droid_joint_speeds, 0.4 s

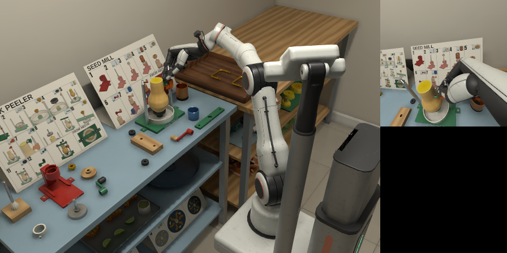R joints 36 27 71 32 84 -52, 708 -176 186, 9 69 -72, 99 -12 0, 0, tips 24 61 175, 24 74 179, 9 64 89, -15 61 80, -31 59 73. Torso joints 335. Base. Camera -325 853 985, 53 -60 -59, -77 -64 -4

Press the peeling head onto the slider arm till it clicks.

[0.00, 0.00, 0.05, 0.03, -0.04, -0.03, 1.00, 0.000, 0.000, 0.000, 0.002, -0.001, -0.001, 0.000, 0.000, 0.000, 0.000, 0.000, 0.000, 0.000, 0.000, 0.000, 0.000, 0.000, 0.000, 0.000]
